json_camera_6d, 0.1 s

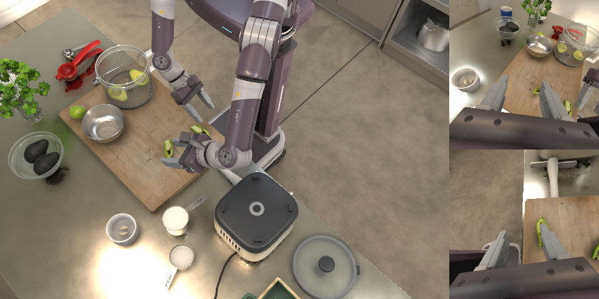R -68 -124 1321, 54 70 47, -58 72 -39, 56. L -143 8 1096, -75 -3 66, 42 -79 44, 57. Base. Camera 1189, -1 -49 -87
{"right": {"position": [-0.068, -0.124, 1.321], "rotation": [0.608, 0.058, -0.792, -0.578, 0.716, -0.392], "gripper": 0.056}, "left": {"position": [-0.143, 0.008, 1.096], "rotation": [-0.512, -0.609, -0.605, 0.418, -0.793, 0.444], "gripper": 0.057}, "base": [0.000, 0.000, 0.000]}

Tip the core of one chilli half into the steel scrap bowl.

{"right": {"position": [-0.066, -0.123, 1.320], "rotation": [0.610, 0.061, -0.790, -0.578, 0.715, -0.392], "gripper": 0.056}, "left": {"position": [-0.140, 0.008, 1.096], "rotation": [-0.510, -0.609, -0.608, 0.418, -0.793, 0.444], "gripper": 0.057}, "base": [0.000, 0.000, 0.000]}
